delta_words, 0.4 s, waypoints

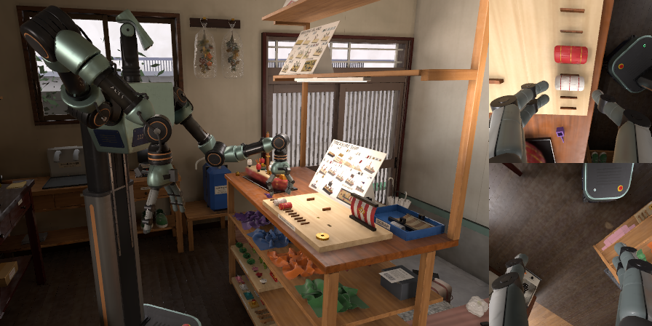R -218 350 851, 0 100 0, 36 0 93, 126, tips 0 -75 146, 12 74 147, -12 74 147. L 159 504 1505, 0 100 0, -95 0 -33, 65, tips 0 42 146, 12 -41 147, -12 -41 147. Base. Camera 593, 0 24 97, 100 1 0

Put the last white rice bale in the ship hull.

R right 0 tipaway 0 L right 1 down 46 near 1 ccw 1 tipright 1 open 1t500500500i500500500m500500500 B500500500
